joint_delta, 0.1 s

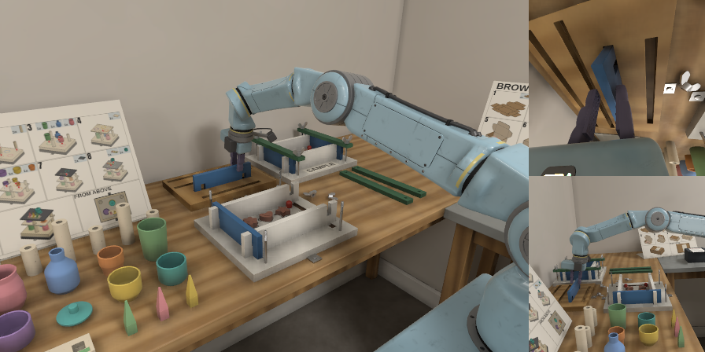R joints 2 71 13 36 -34 75 -106, 811 15 863, 18 0 -98, -98 -1 -18, 23. Torso joints 497. Camera -42 525 1251, 75 -53 -39, -58 -82 -1

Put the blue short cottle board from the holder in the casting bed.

R500500501500500500498500
